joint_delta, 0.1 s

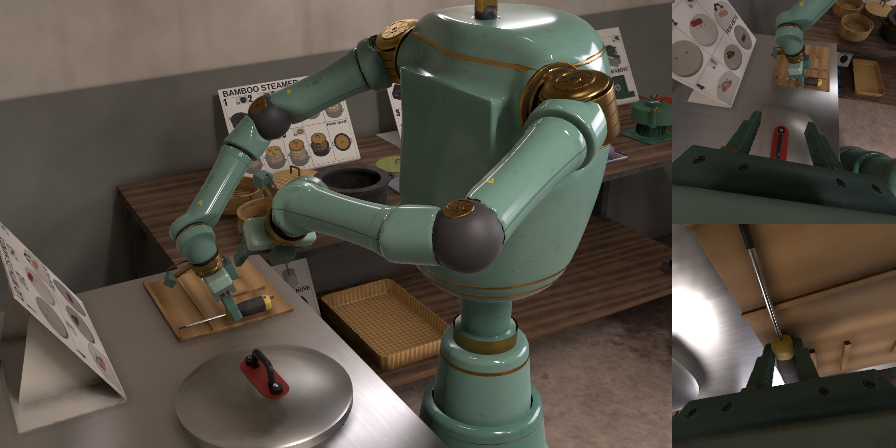R joints 63 37 -109 56 -103 77 -1, 398 -353 24, -33 1 -94, -5 -100 1, 27. L joints 75 27 -89 101 -111 47 -36, 438 -60 290, 10 -71 -70, -99 1 -15, 61. Torso joints 472. Base. Camera 874 1126 913, -40 -82 -41, -89 46 -3

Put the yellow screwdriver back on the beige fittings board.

R498498501496501499498474 L500500500499500500499500 B500500500
